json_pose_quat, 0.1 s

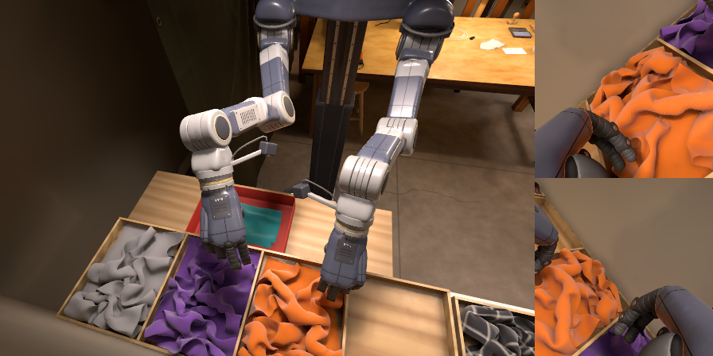R 748 -123 513, 13 6 -99, 90 41 14, 32, tips 15 23 124, 24 70 125, 6 70 126, -10 41 66, -21 39 59. L 736 57 435, 0 0 -100, -100 5 0, 19, tips 15 -30 124, 24 -64 125, 6 -64 126, -10 -40 66, -21 -39 59. Base. Camera 925 16 1017, -57 -21 -80, -26 96 -7
{"right": {"position": [0.748, -0.123, 0.513], "rotation": [0.038, 0.539, 0.840, 0.059], "gripper": 0.032, "thumb": [0.015, 0.023, 0.124], "index": [0.024, 0.070, 0.125], "middle": [0.006, 0.070, 0.126], "ring": [-0.010, 0.041, 0.066], "little": [-0.021, 0.039, 0.059]}, "left": {"position": [0.736, 0.057, 0.435], "rotation": [0.002, 0.690, -0.724, 0.000], "gripper": 0.019, "thumb": [0.015, -0.030, 0.124], "index": [0.024, -0.064, 0.125], "middle": [0.006, -0.064, 0.126], "ring": [-0.010, -0.040, 0.066], "little": [-0.021, -0.039, 0.059]}, "base": [0.000, 0.000, 0.000]}

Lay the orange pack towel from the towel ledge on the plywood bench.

{"right": {"position": [0.748, -0.122, 0.513], "middle": [0.006, 0.070, 0.125]}, "left": {"position": [0.737, 0.057, 0.418], "middle": [0.006, -0.064, 0.125]}}
